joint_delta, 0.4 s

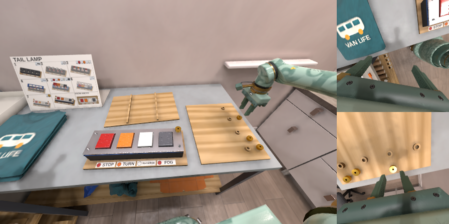R joints 113 74 -111 88 -116 95 -96, 492 -502 861, 0 0 -100, 98 -18 0, 38. L joints 92 80 -56 108 155 -147 47, 425 444 1015, 0 0 -100, -66 -75 0, 110. Torso joints 233. Base. Head -14 46. Camera 191 -20 1268, 68 -17 -72, -25 -97 0

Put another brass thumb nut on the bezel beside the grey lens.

R486496501495506483506500 B500500500
